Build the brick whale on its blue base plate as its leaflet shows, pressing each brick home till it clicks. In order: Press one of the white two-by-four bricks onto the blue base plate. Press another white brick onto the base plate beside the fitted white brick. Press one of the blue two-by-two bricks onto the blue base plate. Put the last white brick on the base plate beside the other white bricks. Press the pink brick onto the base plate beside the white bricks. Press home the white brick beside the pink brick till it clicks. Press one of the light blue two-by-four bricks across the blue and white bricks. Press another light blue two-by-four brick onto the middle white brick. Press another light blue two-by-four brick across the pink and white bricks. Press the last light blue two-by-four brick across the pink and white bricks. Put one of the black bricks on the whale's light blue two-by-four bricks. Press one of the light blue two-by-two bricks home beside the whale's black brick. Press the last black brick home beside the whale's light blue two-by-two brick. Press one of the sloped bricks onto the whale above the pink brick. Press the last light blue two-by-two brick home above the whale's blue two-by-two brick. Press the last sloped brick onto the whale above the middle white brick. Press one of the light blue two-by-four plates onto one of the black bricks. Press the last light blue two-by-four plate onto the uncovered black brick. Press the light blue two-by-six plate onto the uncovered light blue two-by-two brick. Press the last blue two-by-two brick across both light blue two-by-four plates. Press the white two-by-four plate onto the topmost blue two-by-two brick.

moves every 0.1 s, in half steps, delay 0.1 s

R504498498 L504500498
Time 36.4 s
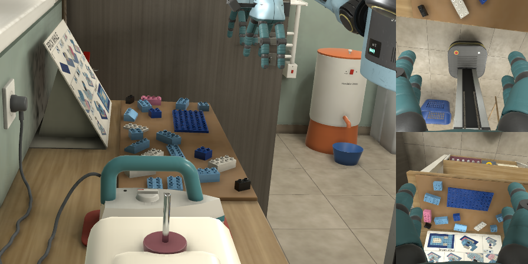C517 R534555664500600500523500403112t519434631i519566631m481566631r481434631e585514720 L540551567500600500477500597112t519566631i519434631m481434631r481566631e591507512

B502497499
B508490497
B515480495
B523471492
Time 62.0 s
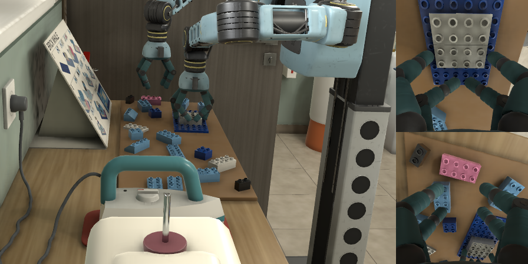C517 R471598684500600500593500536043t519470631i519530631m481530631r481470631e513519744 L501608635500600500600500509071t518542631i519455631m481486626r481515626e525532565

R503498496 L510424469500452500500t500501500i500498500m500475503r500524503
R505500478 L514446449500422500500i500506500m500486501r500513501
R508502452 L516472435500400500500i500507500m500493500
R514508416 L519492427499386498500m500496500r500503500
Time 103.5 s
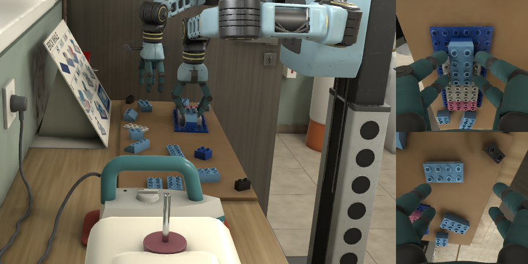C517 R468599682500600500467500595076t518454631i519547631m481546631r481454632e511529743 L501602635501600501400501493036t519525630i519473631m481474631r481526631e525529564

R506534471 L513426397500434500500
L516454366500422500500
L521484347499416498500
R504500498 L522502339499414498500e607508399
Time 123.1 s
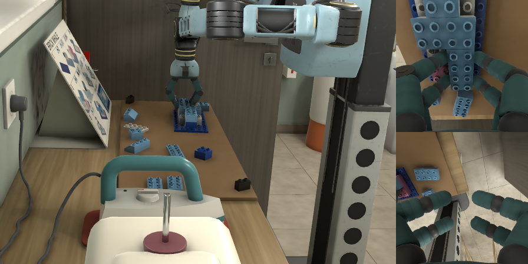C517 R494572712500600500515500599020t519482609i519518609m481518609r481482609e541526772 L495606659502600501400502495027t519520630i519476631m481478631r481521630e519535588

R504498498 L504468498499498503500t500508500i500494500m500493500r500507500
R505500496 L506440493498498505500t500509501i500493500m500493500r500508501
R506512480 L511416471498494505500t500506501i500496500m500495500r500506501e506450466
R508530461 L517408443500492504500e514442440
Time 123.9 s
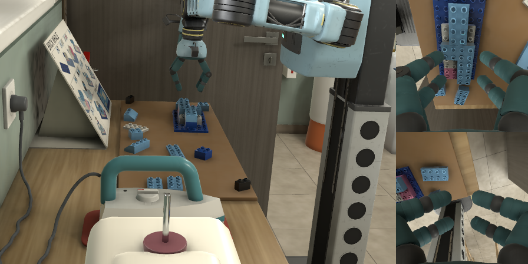C517 R496582701500600501515499599020t519482609i519518609m481518609r481482609e535525768 L499589644499600501401499487044t519530631i519470631m481470631r481530631e522524574

R515616420e434526445 L546502350498482496500
R513620434e442532448 L546506350498482496500
R512610455 L546512350498482496500
R507590472 L546514350499482498500
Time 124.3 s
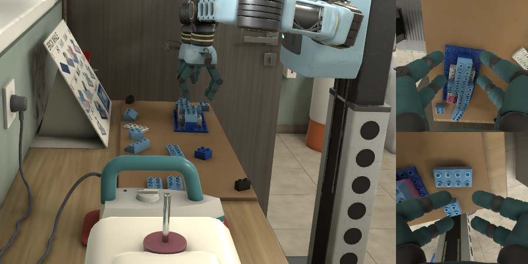C517 R497599690501600501515499599020t519482609i519518609m481518609r481482609e523528759 L505588622499600501402499478044t519530631i519470631m481470631r481530631e534523551

R506560488 L545518351499482498500
R505530496 L546520350497482499500
L545522351497482499500
L545524353497482499500
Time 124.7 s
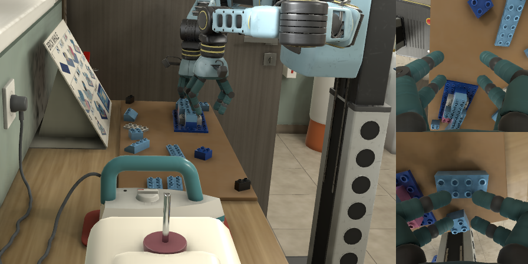C517 R498611686500600500515499599020t519482609i519518609m481518609r481482609e519532755 L512591594499600501406499467044t519530631i519470631m481470631r481530631e555527534

L545526353498482496500
R500500500 L545528353498482496500
L545530353497480499500
L545532353497480499500
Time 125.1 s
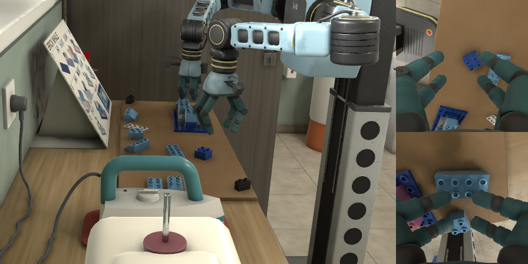C517 R498611686500600500515500599020t519482609i519518609m481518609r481482609e519532756 L519596570500600501409500458044t519530631i519470631m481470631r481530631e579532526

L545534353497482499500
L544536358497482499500e590518513
L538538378497484499500e563516512
L530536404497488499500
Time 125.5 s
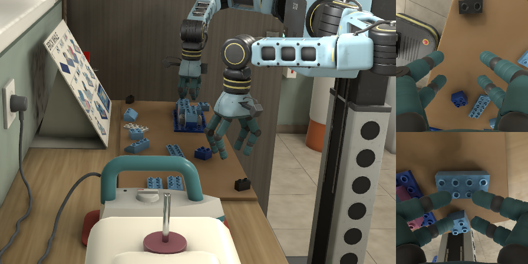C517 R498611686500600500515500599020t519482609i519518609m481518609r481482609e519532755 L525601546499600501414500449044t519530631i519470631m481470631r481530631e597536526

L520524440497492499500
hold
L506504490
hold
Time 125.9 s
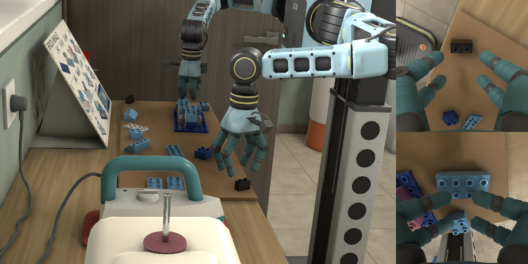C517 R498611686500600500515500599020t519482609i519518609m481518609r481482609e519532755 L528605536500600501417500445044t519530631i519470631m481470631r481530631e603537527

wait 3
L501498502
R500500504 L500498504
R501500506
hold
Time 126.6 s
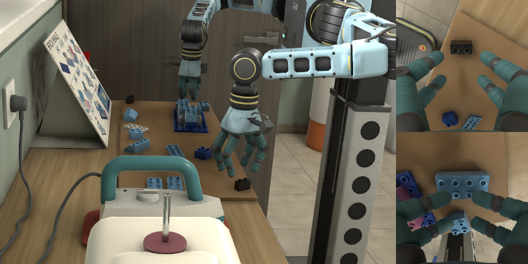C517 R498611686500600500515500599020t519482609i519518609m481518609r481482609e519532755 L528605536500600500417500445044t519530631i519470631m481470631r481530631e603537527

hold
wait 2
R502504499
R504508498
R504512498
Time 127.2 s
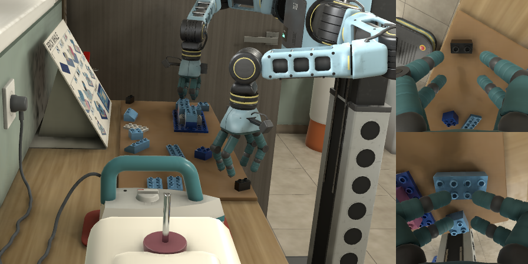C517 R498611686500600500515500599020t519482609i519518609m481518609r481482609e520533756 L528605537500600500417500445044t519530631i519470631m481470631r481530631e603537527

R504512500
R503512501
hold
R501504502
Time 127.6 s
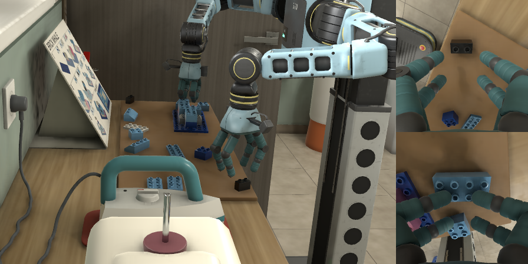C517 R498613686500600500515500599020t519482609i519518609m481518609r481482609e519533755 L528605537500600500417500445044t519530631i519470631m481470631r481530631e603537527

R501502502
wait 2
Rt500505500i500495500m500495500r500505500
hold
R503500501500498500500t500505500i500495500m500495500r500505500
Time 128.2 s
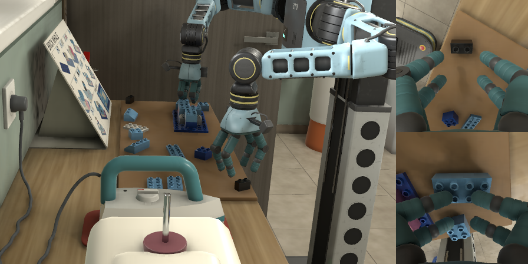C517 R498614686500600500515500599016t519484609i519516609m481517609r481483609e519534755 L528605537500600500417500445044t519530631i519470631m481470631r481530631e603537527

R503500501m500495500r500505500
Rt500499500i500501500m500495500r500505500
Rm500495500r500505500
Rm500495500r500505500
